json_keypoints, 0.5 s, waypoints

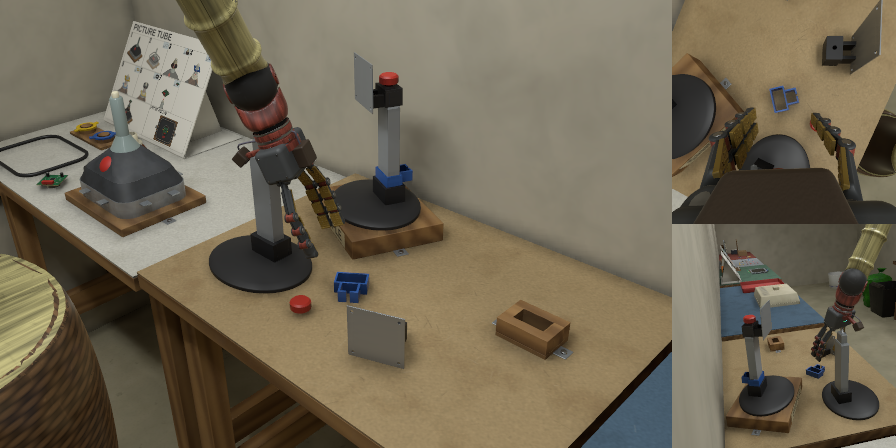R 654 -57 114, 15 -32 -94, -96 -27 -6, 87. Camera -184 -715 717, 70 52 -48, 58 -81 -3
{"arm": {"points": [636.4, -19.0, 226.1, 705.8, -42.8, 117.0, 602.7, -71.5, 110.4]}}

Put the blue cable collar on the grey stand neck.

{"arm": {"points": [626.5, -15.8, 175.7, 701.2, -46.3, 71.9, 604.6, -92.9, 71.5]}}
